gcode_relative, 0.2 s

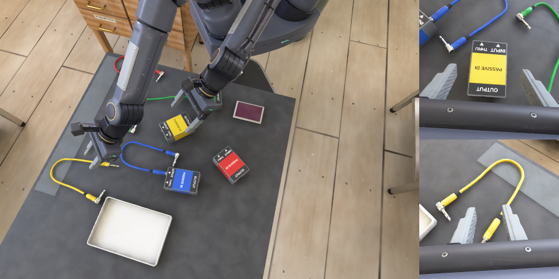R 420 -717 76, 10 -70 -71, -99 -14 0, 36. L 384 -424 85, 9 -64 -76, -99 -14 1, 90. Camera 726 -466 766, -33 13 -93, 35 94 1

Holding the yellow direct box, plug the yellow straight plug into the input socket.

T1 G91 G1 X0.4 Y-0.3 Z-0.4 A0.6 B-1.7 C7.7 S36.3
T2 G91 G1 X0.2 Y-0.6 Z-0.1
